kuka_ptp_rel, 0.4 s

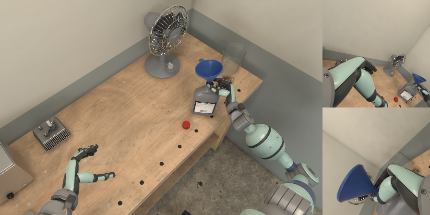R joints -14 47 24 124 -6 -40 144, 533 -512 230, 97 24 3, 24 -97 0, 8, tips 15 30 125, 15 62 126, 7 43 69, -10 41 61. L joints 119 57 -105 116 107 -25 72, 519 61 353, -12 -86 -49, -99 14 0, 88, tips 15 5 125, 21 -98 126, 4 -98 125, -12 -99 122. Torso joints 415. Camera 208 134 1043, 39 -40 -83, -70 -71 1

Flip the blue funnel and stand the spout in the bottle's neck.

R: GRIP(19.3)
R: SET_thumb({thumb_x -0.3, thumb_y -9.6, thumb_z -0.8})
R: SET_index({index_x -0.6, index_y 9.0, index_z -0.7})
R: SET_middle({middle_x 0.1, middle_y 0.1, middle_z 1.4})
R: SET_ring({ring_x 0.0, ring_y 0.0, ring_z 2.6})
